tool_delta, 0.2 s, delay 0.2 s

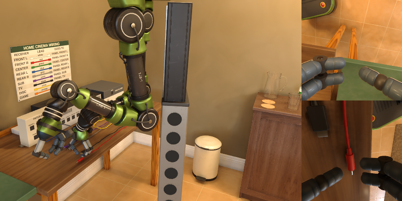R -335 696 1116, 1 99 -14, 90 -7 -43, 22, tips 0 -20 129, 12 19 130, -12 19 131. L -336 483 766, -11 99 7, -36 2 -93, 18, tips 0 18 129, 12 -17 131, -12 -17 131. Base. Camera 726, 1 33 94, 100 -3 0

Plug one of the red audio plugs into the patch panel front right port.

R504498528499500499488t500509496i500494498m500493497 L500500500500500500501t500500500i500500500m500500500 B500500500
